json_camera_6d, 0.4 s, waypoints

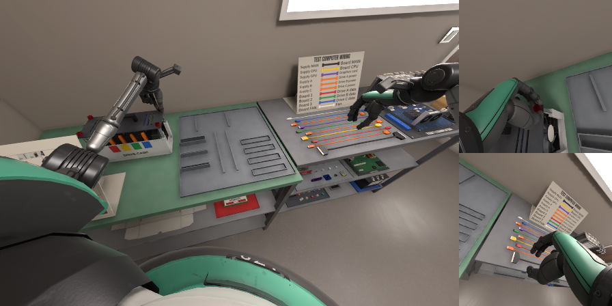R 436 -107 523, 1 65 76, 2 -76 65, 28, tips 15 25 124, 24 68 125, 7 68 125, -10 40 66, -21 39 60. L -307 -199 677, -2 65 76, 60 62 -51, 12, tips 15 -31 124, 24 -56 126, 6 -60 125, -10 -41 66, -21 -39 59. Base. Head 17 49. Camera 571, -1 -64 -77
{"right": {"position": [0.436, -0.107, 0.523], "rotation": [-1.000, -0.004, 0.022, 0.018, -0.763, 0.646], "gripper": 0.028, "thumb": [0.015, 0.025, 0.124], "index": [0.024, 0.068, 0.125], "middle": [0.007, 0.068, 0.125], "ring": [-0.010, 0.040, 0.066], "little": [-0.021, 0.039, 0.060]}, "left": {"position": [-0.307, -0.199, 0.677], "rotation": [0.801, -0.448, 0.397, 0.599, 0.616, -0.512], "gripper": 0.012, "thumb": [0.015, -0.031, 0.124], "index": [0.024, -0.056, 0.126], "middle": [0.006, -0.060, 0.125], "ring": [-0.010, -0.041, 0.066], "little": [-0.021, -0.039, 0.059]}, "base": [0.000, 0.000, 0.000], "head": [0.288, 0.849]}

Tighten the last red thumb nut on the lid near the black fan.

{"right": {"position": [0.436, -0.107, 0.523], "rotation": [-1.000, -0.004, 0.023, 0.018, -0.763, 0.646], "gripper": 0.028, "thumb": [0.015, 0.025, 0.124], "index": [0.024, 0.067, 0.125], "middle": [0.007, 0.068, 0.126], "ring": [-0.010, 0.040, 0.066], "little": [-0.021, 0.039, 0.059]}, "left": {"position": [-0.305, -0.200, 0.676], "rotation": [0.958, 0.227, -0.175, -0.286, 0.733, -0.617], "gripper": 0.000, "thumb": [0.016, -0.043, 0.121], "index": [0.022, -0.050, 0.123], "middle": [0.006, -0.054, 0.123], "ring": [-0.010, -0.041, 0.060], "little": [-0.021, -0.040, 0.055]}, "base": [0.000, 0.000, 0.000], "head": [0.287, 0.847]}
